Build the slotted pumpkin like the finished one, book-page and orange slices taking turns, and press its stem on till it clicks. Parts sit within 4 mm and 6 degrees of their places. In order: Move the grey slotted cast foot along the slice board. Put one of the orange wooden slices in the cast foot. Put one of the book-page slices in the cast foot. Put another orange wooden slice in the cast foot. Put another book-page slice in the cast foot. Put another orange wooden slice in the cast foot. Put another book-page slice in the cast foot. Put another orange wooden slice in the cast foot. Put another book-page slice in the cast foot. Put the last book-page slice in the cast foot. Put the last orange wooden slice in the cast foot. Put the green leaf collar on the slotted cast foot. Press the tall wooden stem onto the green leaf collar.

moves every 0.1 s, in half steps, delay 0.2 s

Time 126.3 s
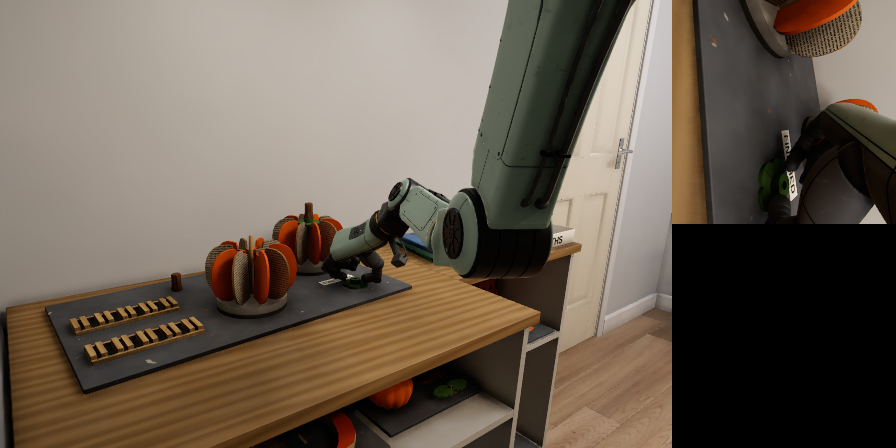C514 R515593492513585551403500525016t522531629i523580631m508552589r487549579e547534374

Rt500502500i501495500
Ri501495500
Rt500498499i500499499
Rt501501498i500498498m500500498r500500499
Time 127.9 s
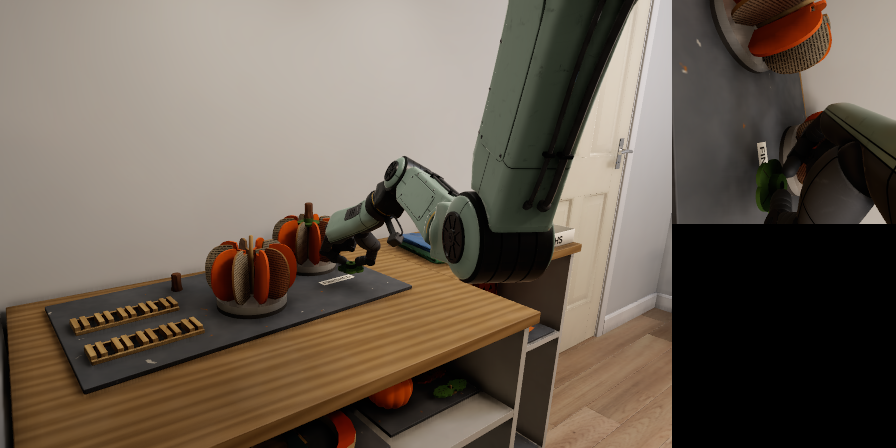C514 R509578489513585552403500525008t522536629i524573631m508553578r487550570e546535371

R411432450r500500499
R408436451t500504498
R406440451m500500499
R406446451
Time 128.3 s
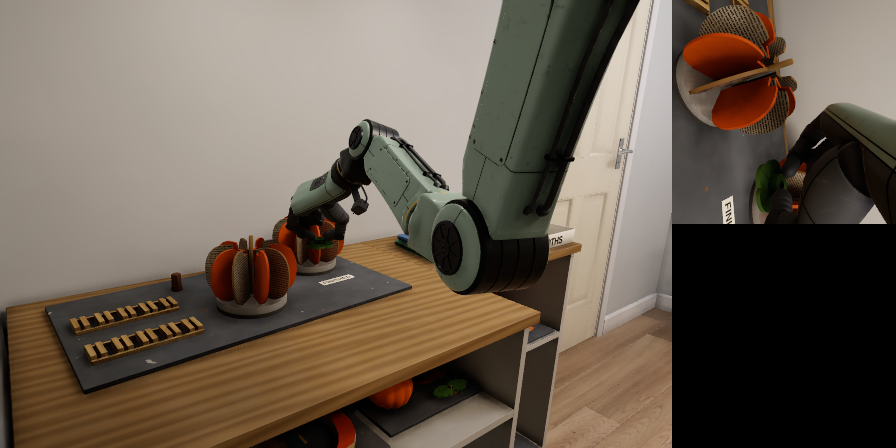C514 R492564479513584552403500524008t522537629i524573631m508553579r486550570e543536368

R410454452
R419462457499498502500t500503499i500497499m500500501
R433476465m500500502r500500502
R448492472498498499500m500500503
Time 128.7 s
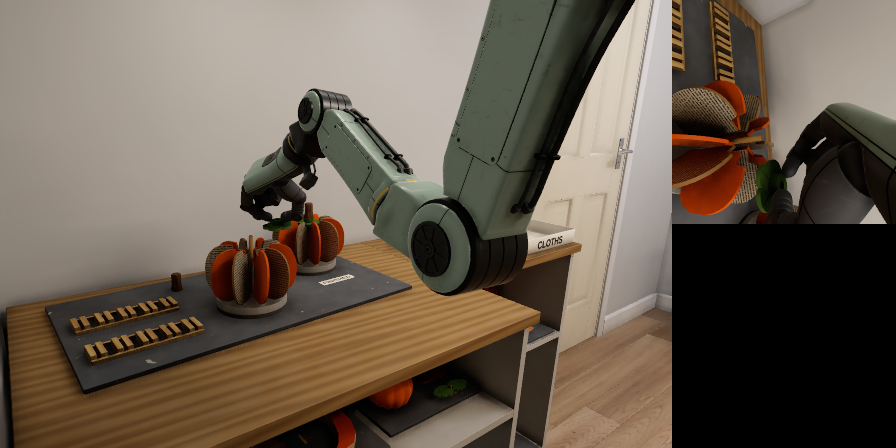C514 R470552467513585552403500524008t522537629i524573631m508553578r486550570e535535368

R470512483t501503499r500499502
R489520494m500499502r500499502
R498512499
R500502500
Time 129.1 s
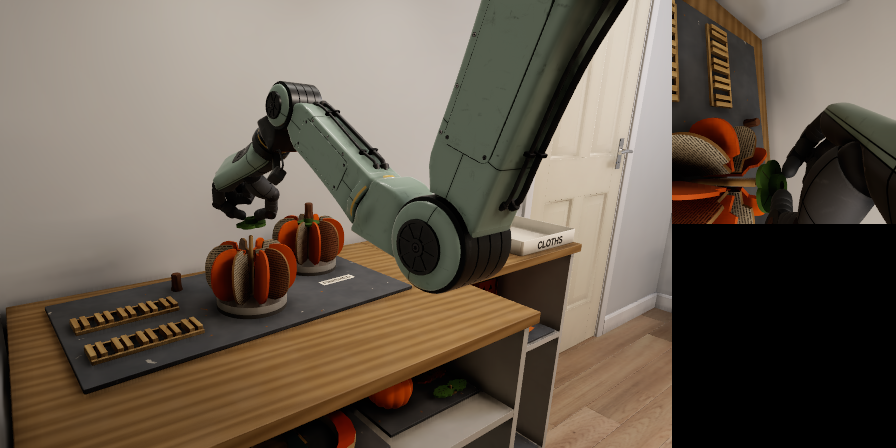C514 R463553463513585551403501523008t522537629i524573631m508553581r486550572e533534368

hold
hold
R500502500500498503500
R501506498498496509500
R503508500495496512500
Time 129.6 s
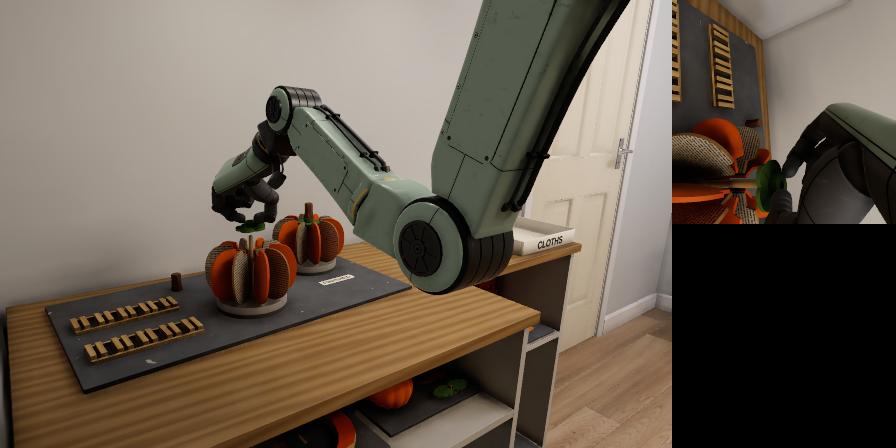C514 R462554463512585551403500523007t522537629i524573631m508552582r486549573e533535367

R503508500497498510500
R503510500499498507500
R500512500
R500512500
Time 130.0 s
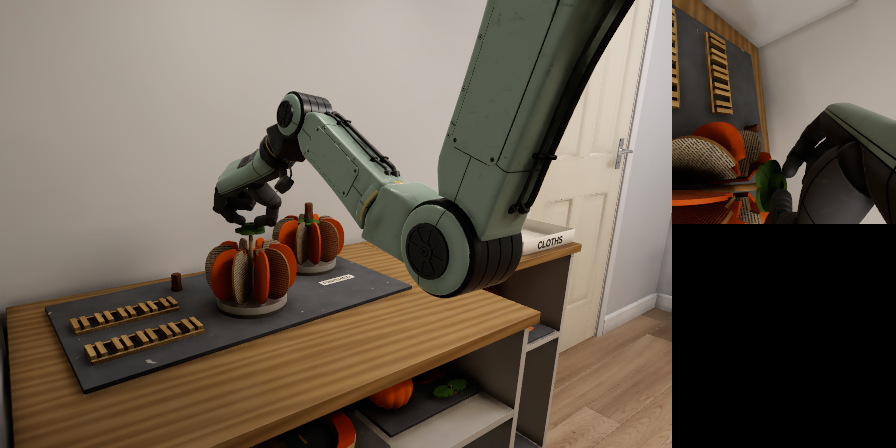C514 R462555463505587550402494521007t522537629i524573631m508552582r486549573e535535366

R500510500
R500510500
R500510500
R500512500
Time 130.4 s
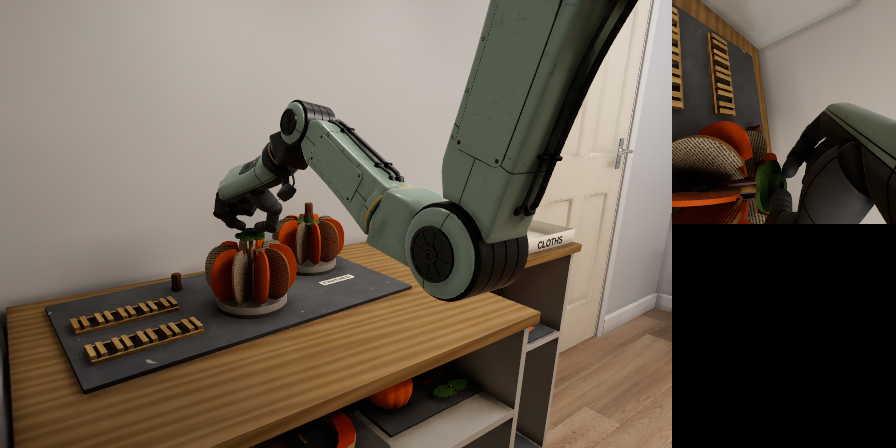C514 R462558463504587550402493520007t522537629i524573631m508552582r486549573e536535365

R501512498
R501512498
R500510500
R500510500
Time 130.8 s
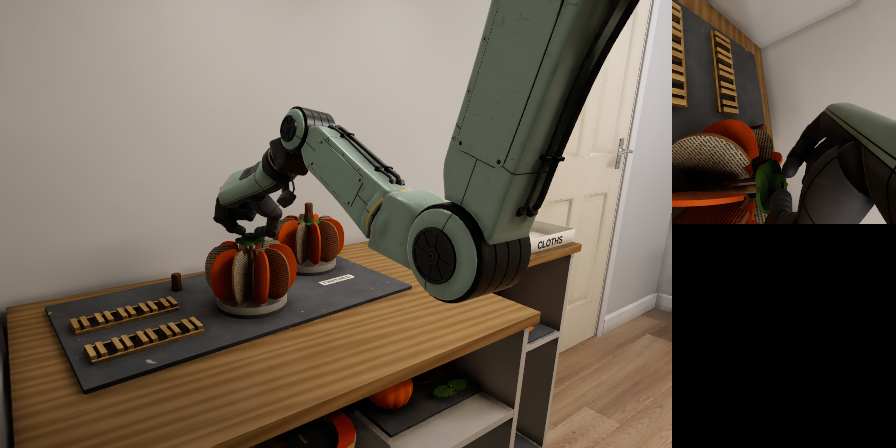C514 R462561463504587550402493520007t522537629i524573631m508552582r486549573e537536364

R500510500
R500512500
R500512500
R500510500
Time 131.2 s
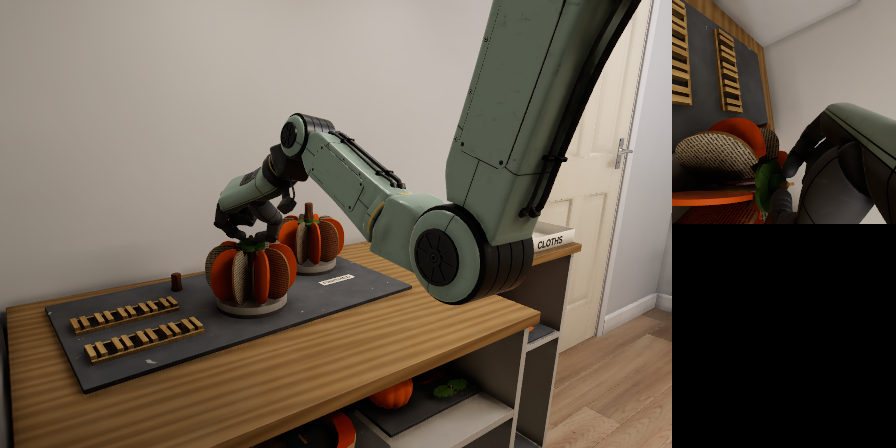C514 R462563463504587550402493520007t522537629i524573631m508552582r486549573e537536364

R500508500
hold
hold
Rt500502499
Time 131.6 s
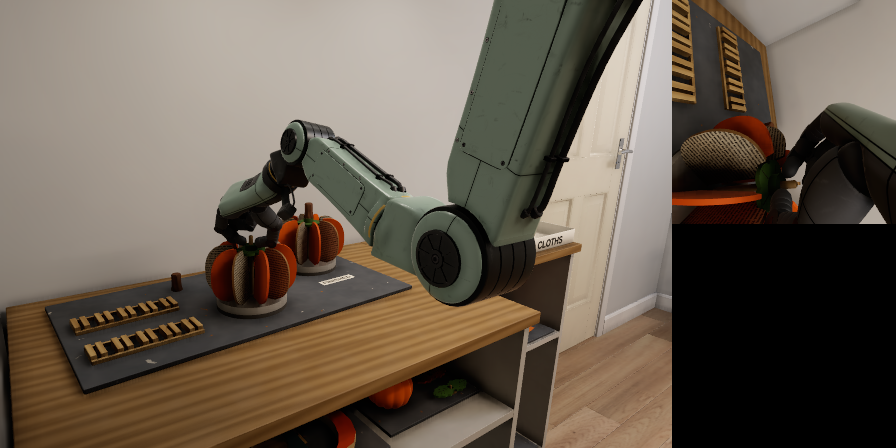C514 R462565463504586550402493520007t522537629i524573631m508552582r486549573e537536363

Rt500501500i500499500
Rt500499500i500501500
hold
Rt500498500i500502500
hold
Rt500496500i499504500
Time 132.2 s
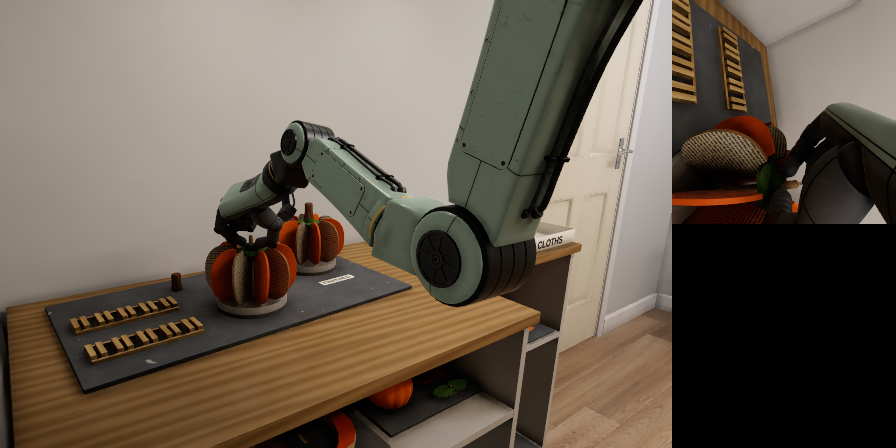C514 R462565463504587550402493520008t522536629i524573631m508552582r486549573e537536363

Rt500497500i499505500m500500504r500499503
Rt500499500m500500506r500499505
Rt500501500m500500506r500499505
R498496499
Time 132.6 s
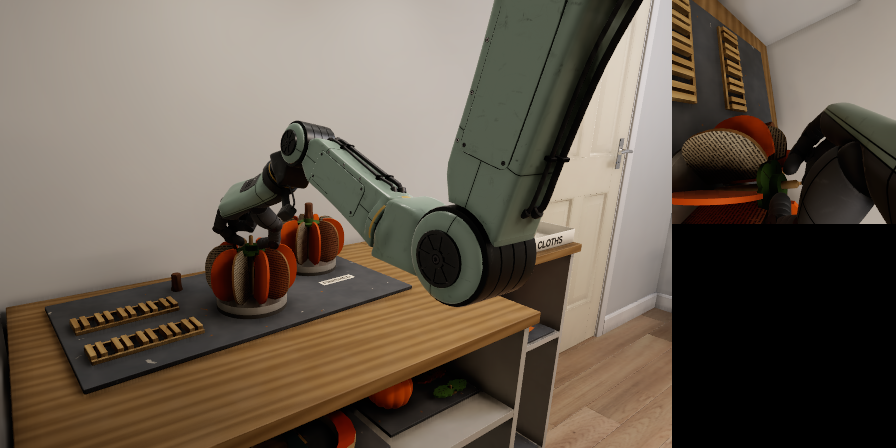C514 R462565463504587550402493520014t522532629i523578631m508552584r486549575e537536363

R498476493m500500502r500500502
R497454487i500500499
R486450489m500500501
R471458494501498498500
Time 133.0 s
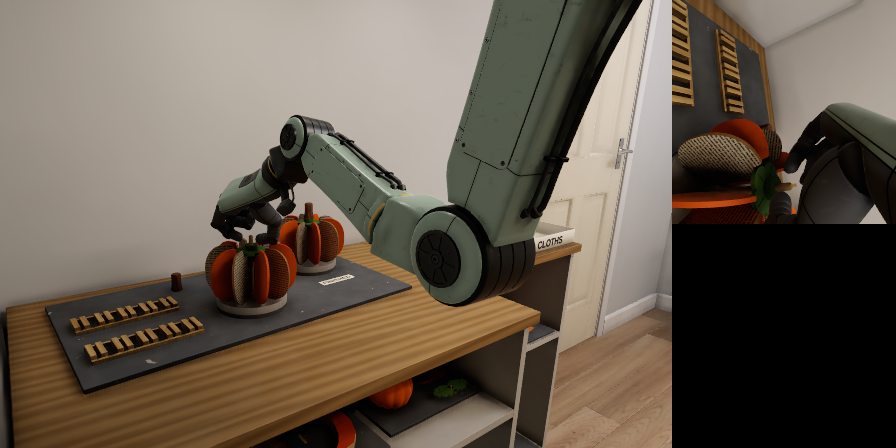C514 R462560461504586550402493520013t522533629i523579631m508552589r486548579e537536363

R447478505504498495500
R425502516505498494500t500499500i500501500
R404520525507496495500
R395534530509496495500
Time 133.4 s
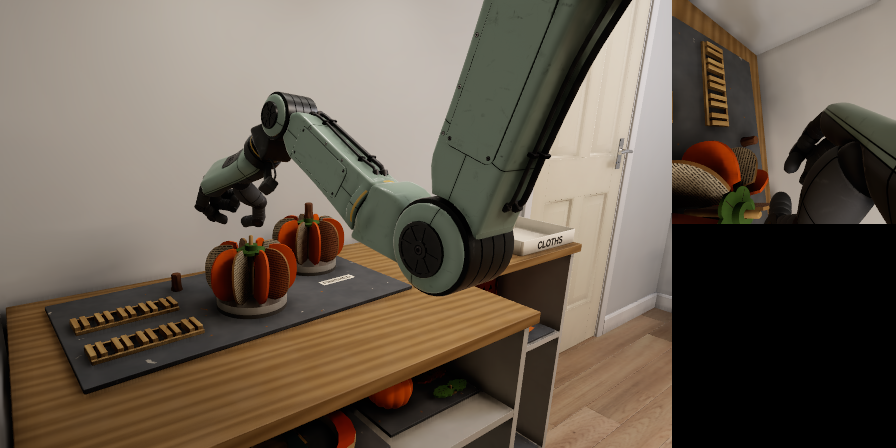C514 R454555462505585552402494519013t522533629i523579630m508552589r486548579e533535366

R401544530509496495500t500499500
R410550527508496496500
R423556525508496496500
R434560524507496498500
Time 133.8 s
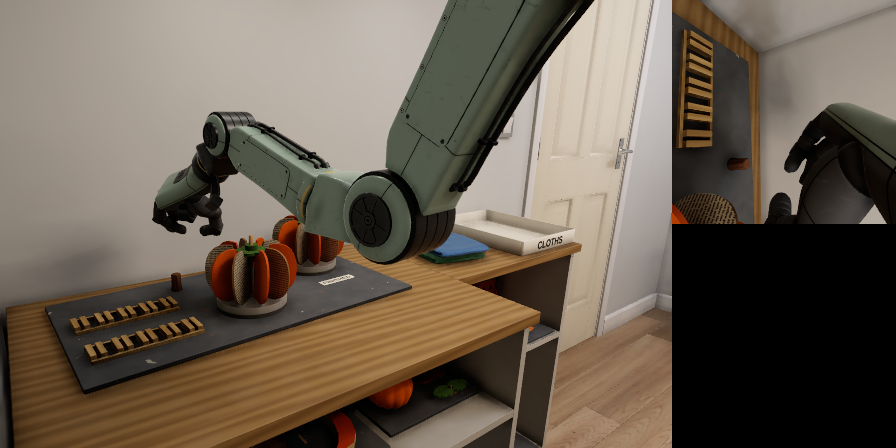C514 R430564469509582557401499516015t522532629i523580630m508552589r486548579e517527376

R455560523506496499500
R477556522
R492546516
R501532511
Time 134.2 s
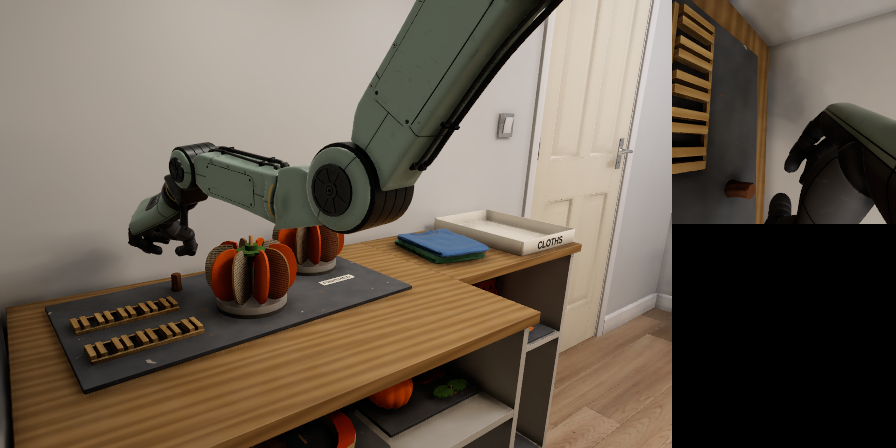C514 R419577474509579560401501514015t522532629i523580630m508552589r486548579e508521382

R505518507
R503506503
R500502500500500500500
hold
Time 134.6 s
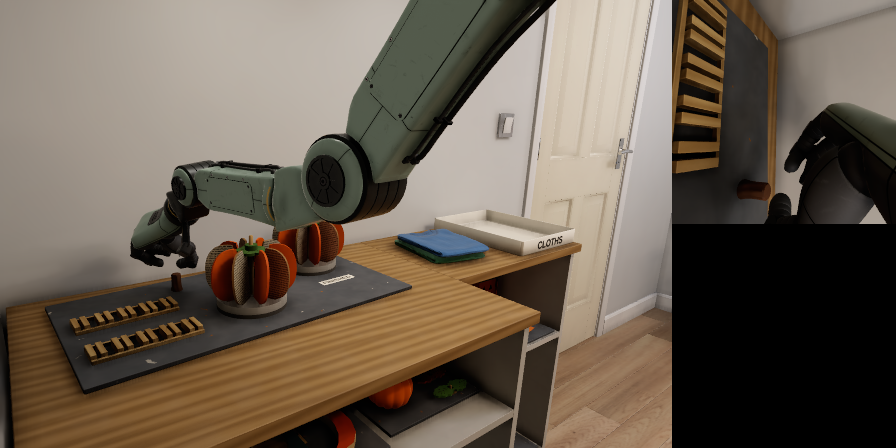C514 R419581476508579561401500514015t522532629i523580630m508552589r486548579e507520383

hold
R502508504
R501518508
R501526511
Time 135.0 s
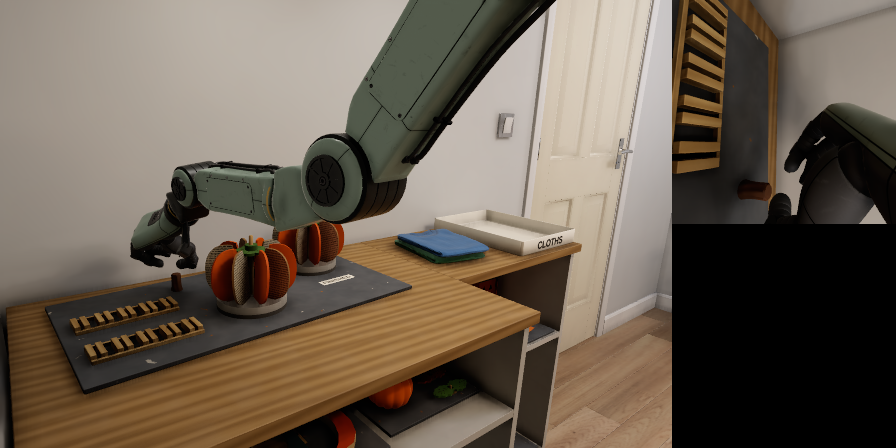C514 R419581476509579561401500514015t522532629i523580630m508552589r486548579e507520383

R503528513
R503528513
R501526511
R501522508
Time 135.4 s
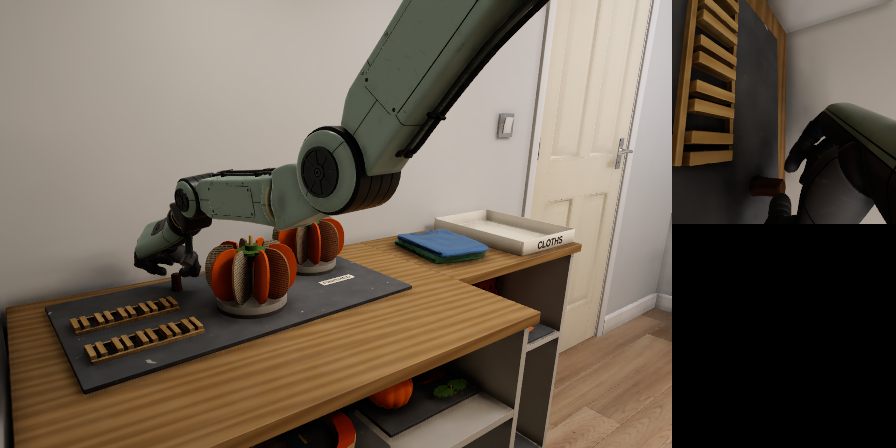C514 R420587479509579560401500514015t522532629i523580630m508552589r486548579e506518386

R501514506
R500506503
hold
hold
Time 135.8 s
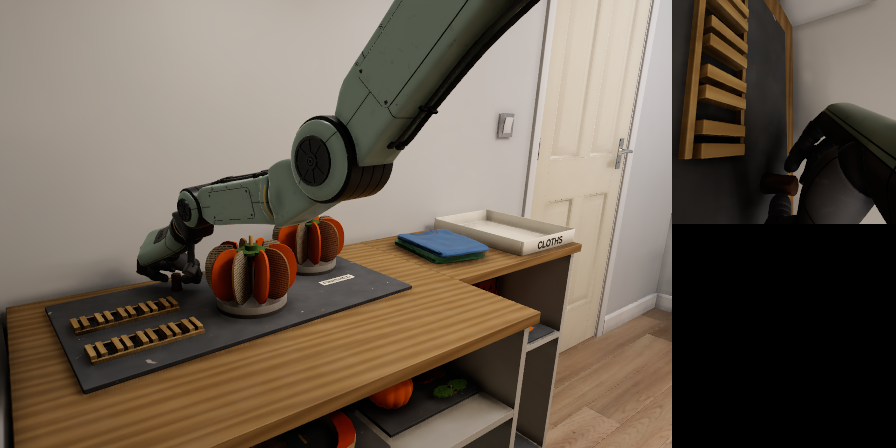C514 R420591481509579560401500514015t522532629i523580630m508552589r486548579e504515389

Rt500501500i500499500
Rt500505500i500496500
Ri500495500
Ri501495500
Rt500502500i501495500
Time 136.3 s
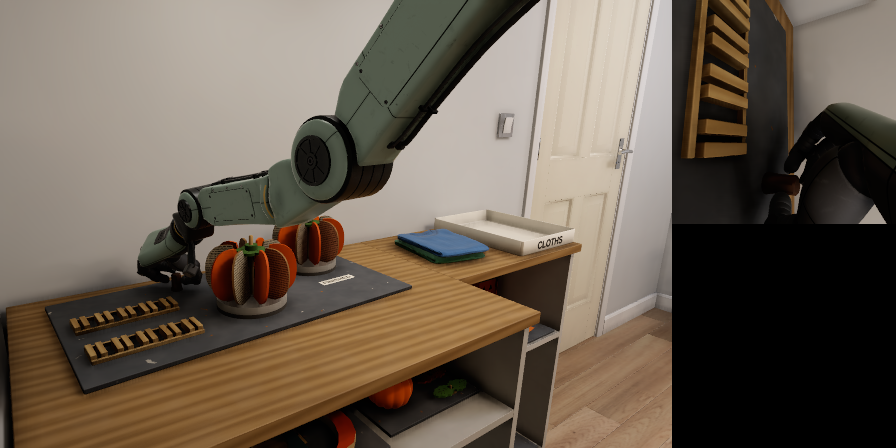C514 R420591481509579560401500514012t522535629i523578630m508552589r486548579e504515389

Ri501495500
Rt500502500i500495500
Rt500499499i500499499
Rt500502498i500498498m500500498r500500498
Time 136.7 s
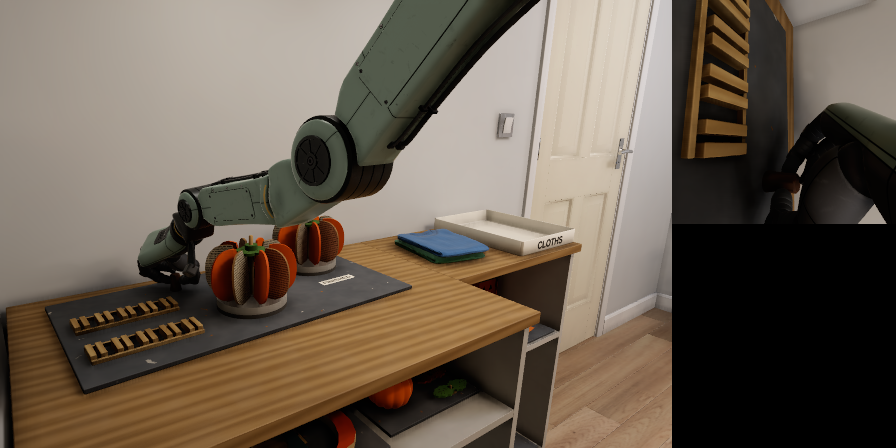C514 R420591480509579560401500514006t522537629i524573631m508552589r486548579e504515389

Rt501505497i501495497m500500496r500500496
Rt501506497
Rt501507498i501494498m500500496r500500496
Ri501494498m500500496r500500497
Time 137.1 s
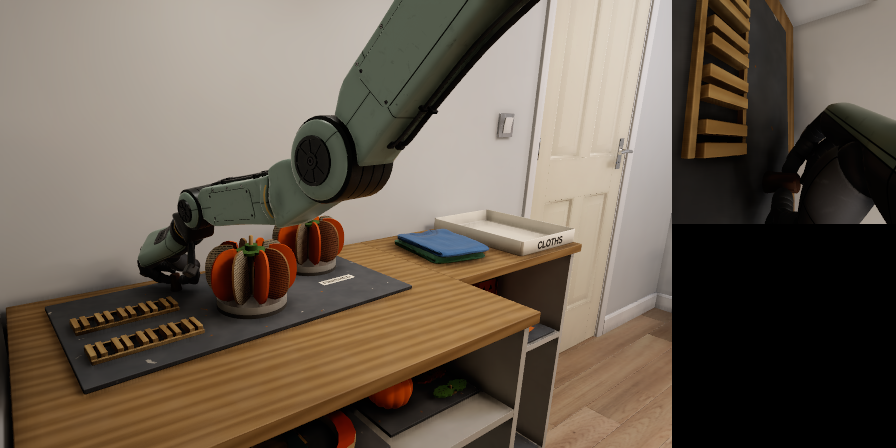C514 R420591480509579560401500514005t522538627i524571630m508552586r486548576e504515389

Ri501493498m500500496r500501497
Ri501493497m500500496r500501497
Rm500500496r500501497
R502484501
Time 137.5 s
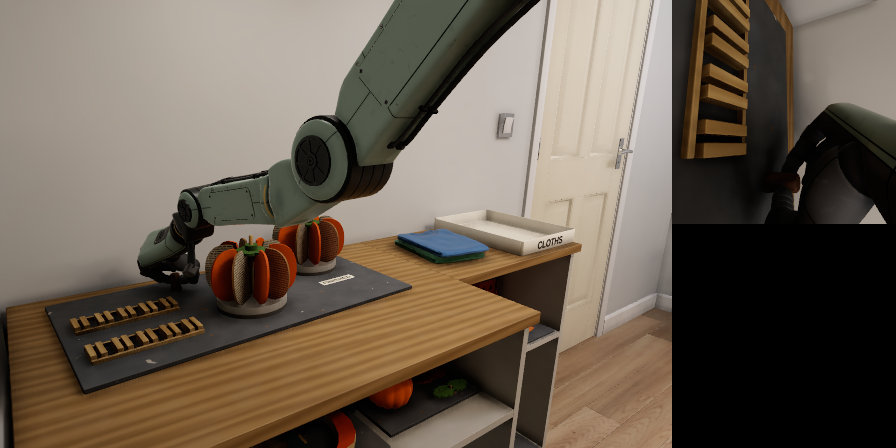C514 R420591480509579560401500514004t522539628i524571630m508552582r486549573e504515389

R503464500m500501497r500501497
R508446496
R515432494501500498500
R525428492m500501498r500502499
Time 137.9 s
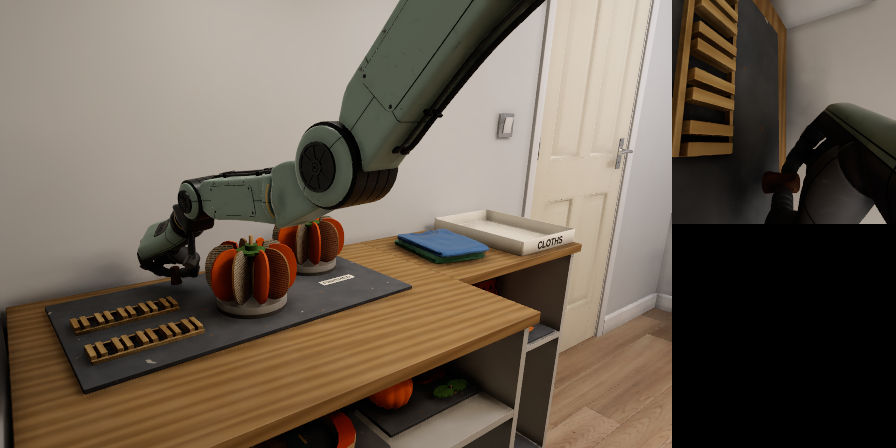C514 R420584480508579561401500514005t522539628i524571630m508553577r486550569e507518386

R539430488
R547434484500500497500
R558436480
R569436476
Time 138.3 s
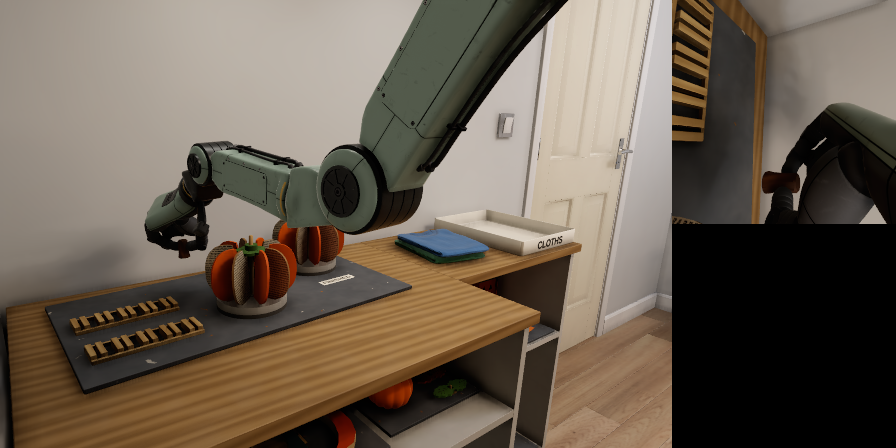C514 R427571478509579561401500514005t522539628i524571630m508554575r486552568e512523382

R578442471
R586448467
R586456467500502500500
R581466471
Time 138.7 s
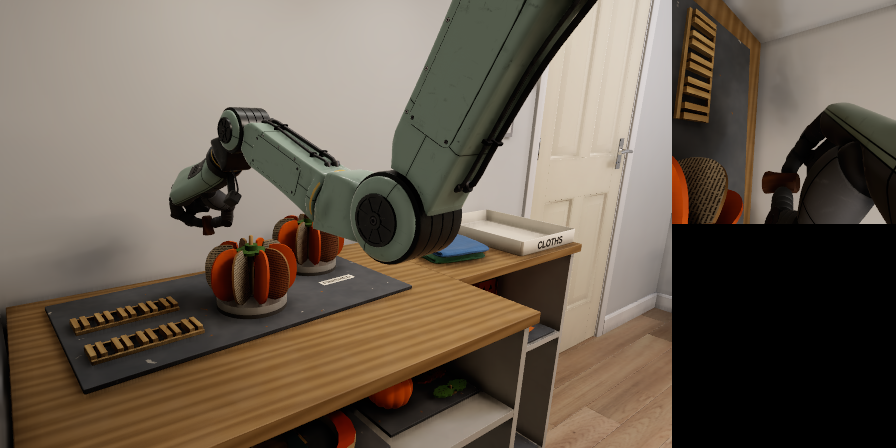C514 R442557472509579561401501513005t522539628i524571630m508554575r486552568e522529376

R570482475
R556498479
R534512487
R517522496
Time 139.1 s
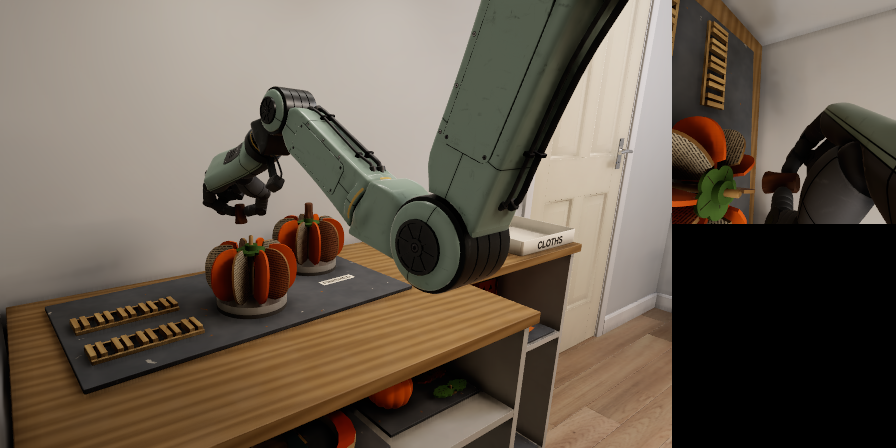C514 R460551465508579561401500514005t522539628i524571630m508554575r486552568e534535366

R506518499500500500500
R500508500
hold
R500500500
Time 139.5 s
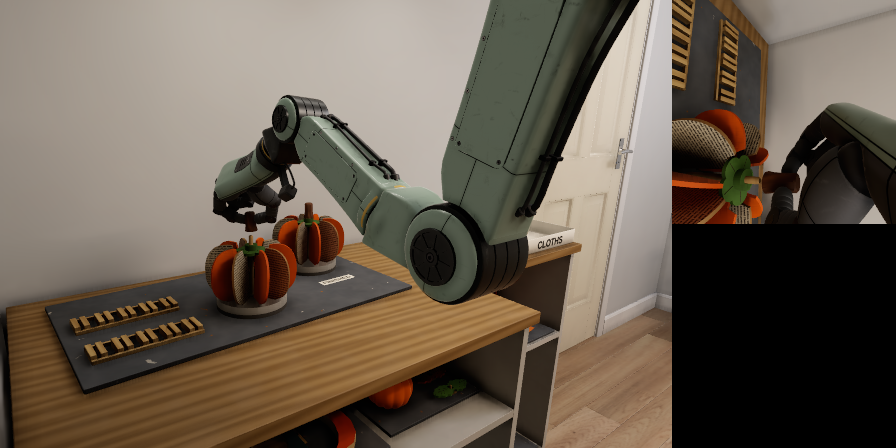C514 R462554464509579561401500514005t522539628i524571630m508554575r486552568e536536364

hold
R500502500500500503500
R500504500499502507500
R502506501499502507500
R502508501501500506500
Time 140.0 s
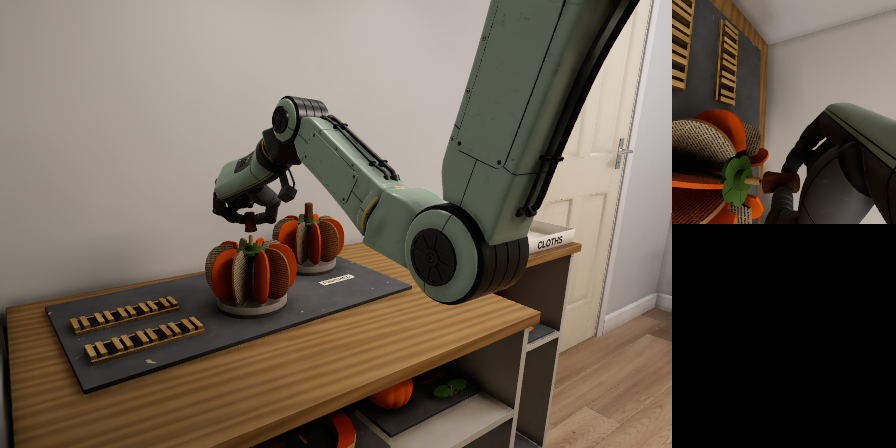C514 R462554464507579561401499514005t522539628i524571630m508554575r486552568e536536363

R500510500
R500512500
R500512500
R500512500
